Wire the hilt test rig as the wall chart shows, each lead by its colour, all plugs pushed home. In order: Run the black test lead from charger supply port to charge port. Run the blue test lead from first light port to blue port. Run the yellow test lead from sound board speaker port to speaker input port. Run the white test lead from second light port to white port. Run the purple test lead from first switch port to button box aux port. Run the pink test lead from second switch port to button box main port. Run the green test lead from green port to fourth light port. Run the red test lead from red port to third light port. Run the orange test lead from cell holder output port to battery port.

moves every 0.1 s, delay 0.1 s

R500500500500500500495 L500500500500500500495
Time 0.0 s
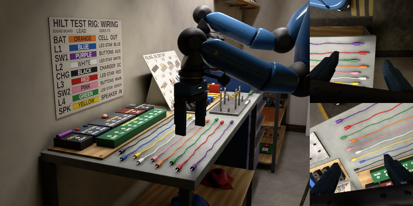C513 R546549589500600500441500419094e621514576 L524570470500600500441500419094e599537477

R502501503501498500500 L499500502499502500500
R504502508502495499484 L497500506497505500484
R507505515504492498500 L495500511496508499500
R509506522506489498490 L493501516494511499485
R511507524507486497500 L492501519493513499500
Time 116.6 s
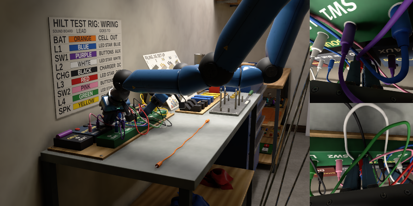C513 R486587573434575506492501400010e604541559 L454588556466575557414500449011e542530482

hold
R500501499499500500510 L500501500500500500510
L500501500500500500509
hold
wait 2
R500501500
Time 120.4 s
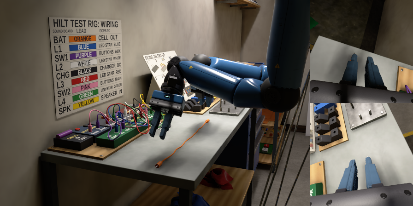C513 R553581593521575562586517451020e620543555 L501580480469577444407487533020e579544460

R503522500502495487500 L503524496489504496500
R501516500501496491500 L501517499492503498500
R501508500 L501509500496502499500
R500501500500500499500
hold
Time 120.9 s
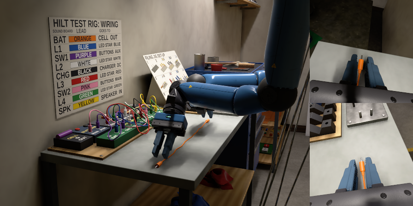C513 R555592593530567567591500459020e616543555 L502592478470567432409500541020e577543462

hold
R499502500500504500500 L499508501
R498505501500507500500 L498516502
R499509501500506500500 L498514502
R500511500 L499508501
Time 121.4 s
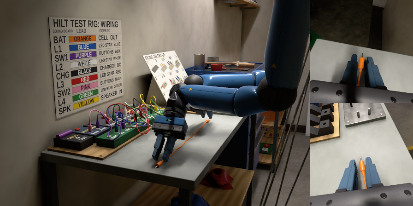C513 R555593593534567566589500454020e613543555 L502596478470567432409500541020e577543463

R500510500 L500504500
R500508499
hold
hold
hold
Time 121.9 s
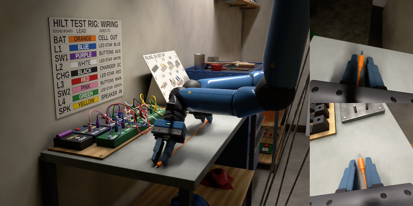C513 R554597593536567565588500452020e611542555 L502597478469567432409499541020e576543463

R500501500500499500480 L501502500500500499480
hold
R500501500499500500500
hold
hold
hold
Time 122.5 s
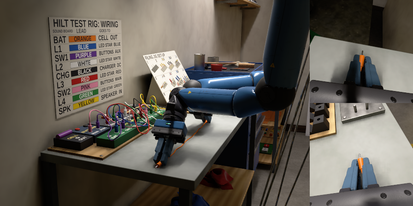C513 R554597593536567565588500452011e612542555 L502597478470567432409500541011e576543463

hold
hold
R499493500500501505500 L499495500504499500500
R498484500500503510500 L498488500508498501500
R496474498501504513500 L498480501510496502500
R493468494501505516500 L498474501512495502500
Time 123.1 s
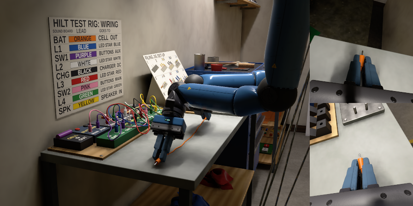C513 R554593593530571564586509449011e615543555 L501594478470572437408496539011e577543462

R488465489501505517500 L495470502513496501500
R482464485500505517500 L492469504513496501500
R476468482500504517500 L488470507512496501500
R473472480500504517500 L485471508512496501500
R471476478499504518500 L484473510513496501500
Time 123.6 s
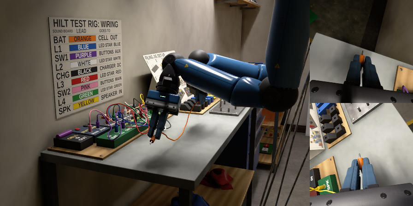C513 R544574585511578562574536443011e617543555 L497577481473585454405485529011e577543461

R471479476499503518500 L482474511513496501500
R470483476499503518500 L480477512513496501500
R469485475498503518500 L479480513513496501500
R469487474497503518500 L477483514513496501500
R469489474497502518500 L475485515513497500500
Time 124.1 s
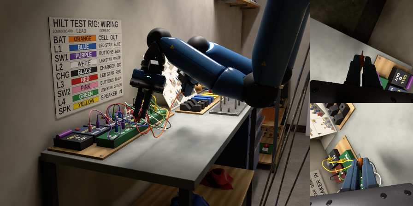C513 R528564571488579560553556437011e610542552 L486565487474593475404477516011e567542466

R469492474497502518500 L475488515514497500500
R469494474497502518500 L475490515514496500500
R469495474496501517500 L475492515513496500500
R469495474495501517500 L475494516513497500500
R469497474494501517500 L474497516514497500500
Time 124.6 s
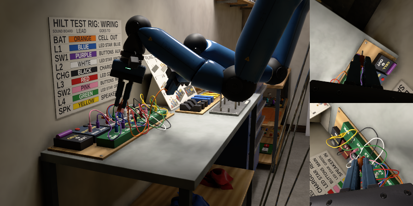C513 R510560556464575555530566431011e604540548 L472559496475597498403475503011e554538469

R469499474493501517500 L474499516514496499500
R469501474492501517500 L474501515513496499500
R469502474491501516500 L474502515513496499500
R469503476489501515500 L475504515514496499500
R469505476488501514500 L475507514514496499500
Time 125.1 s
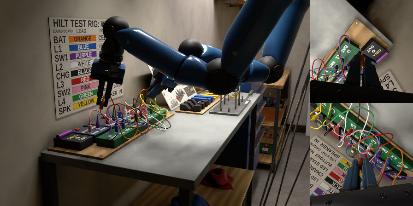C513 R493560542443568546507560420011e599539544 L457559504476595521403478490011e543534470

R470507476487502512500 L476509513513496498500
R470508476485503510500 L477511513513496498500
R469511478484504508500 L477515513513496498500
R469513479483504506500 L479518512513496498500
R470517480483505504500 L481520510513495498500
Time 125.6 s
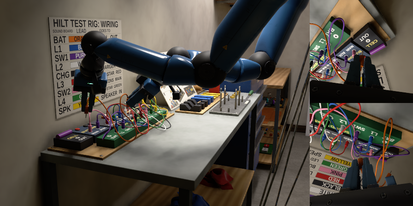C513 R476565528432566532492536407011e590535540 L444566512478588542404486478011e534529469

R472520481483506502500 L484522508513495498500
R477522485483507500500 L488523505512495497500
R483522489484508500500 L491522503512495497500
R489521494487507499500 L495519501510496498500
R494518498491505499500 L498515500507497499500
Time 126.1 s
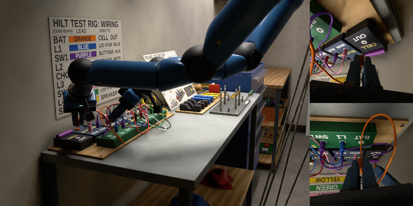C513 R463576519434572519478506403011e577526536 L436578515477577560406498467011e528525467

R497514500 L500510500
R500510500 L501507500
R501504500499500500500
hold
R500500500
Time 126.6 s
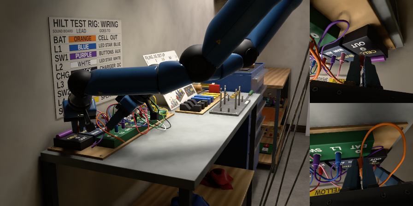C513 R461582519435574517475500403011e574524536 L436582515476574563406500465011e527525466

hold
hold
R502499508498500501500
R504499515496500501500
R504501513497500501500
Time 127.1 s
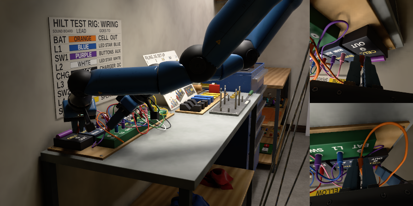C513 R462582521435574515475498403011e575525537 L436582515476574563406500465011e527525466

R501503504
R499503495
R497500488
R496500485
R497499488
